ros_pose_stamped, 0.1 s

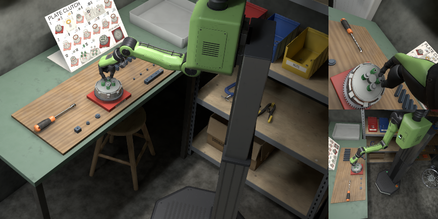R 526 -212 970, 0 -10 -99, 100 -1 0, 0, tips 5 36 125, 25 58 126, 6 45 76, -10 41 69. Base. Camera -66 1321 2317, 15 -71 -69, -97 -24 4
pose: {position: {x: 0.5262, y: -0.2124, z: 0.9704}, orientation: {x: 0.710, y: 0.702, z: -0.036, w: 0.037}}
gripper: {position: 0.0001}
thumb: {thumb_x: 0.0047, thumb_y: 0.0359, thumb_z: 0.1247}
index: {index_x: 0.0246, index_y: 0.0575, index_z: 0.1260}
middle: {middle_x: 0.0063, middle_y: 0.0446, middle_z: 0.0764}
ring: {ring_x: -0.0102, ring_y: 0.0411, ring_z: 0.0685}
base: {forward: 0.0000, left: 0.0000, turn_left: 0.000}

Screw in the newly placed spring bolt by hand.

pose: {position: {x: 0.5260, y: -0.2125, z: 0.9703}, orientation: {x: 0.712, y: 0.701, z: -0.037, w: 0.037}}
gripper: {position: 0.0052}
thumb: {thumb_x: 0.0017, thumb_y: 0.0319, thumb_z: 0.1247}
index: {index_x: 0.0274, index_y: 0.0602, index_z: 0.1252}
middle: {middle_x: 0.0063, middle_y: 0.0446, middle_z: 0.0758}
ring: {ring_x: -0.0102, ring_y: 0.0411, ring_z: 0.0677}
